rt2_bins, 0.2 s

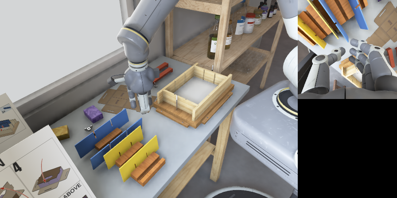R 443 274 144, 9 -4 -99, 93 -35 10, 12, tips 0 -18 176, 30 16 178, 0 17 178, -30 16 178. Camera -114 569 675, 67 -39 -62, -55 -84 -6

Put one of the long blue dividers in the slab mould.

0 122 163 128 128 128 176 235 128 128 128 128 128 128 128 128 128 128 128 128
